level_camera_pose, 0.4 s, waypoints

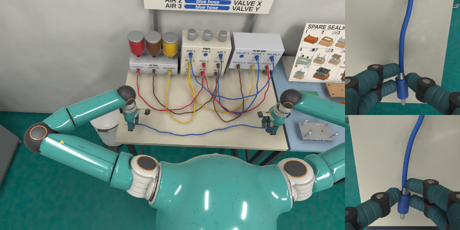R 455 893 465, 2 100 0, -2 0 100, 6, tips 0 -10 143, 12 12 145, -12 14 145. L -160 894 479, -2 100 3, -8 3 -100, 7, tips 0 12 143, 12 -11 145, -12 -13 145. Base. Camera 951, 2 86 51, 100 -2 0
R614723366502600500498500600006t500500500i500500500m500500500 L460723370498600503492503400007t500500500i500500500m500500500 B500500500

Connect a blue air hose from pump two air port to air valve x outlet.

R610707371503600501470500596000t500515493i500487495m500486495 L473707374501600505465505406000t500485493i500513494m500514494
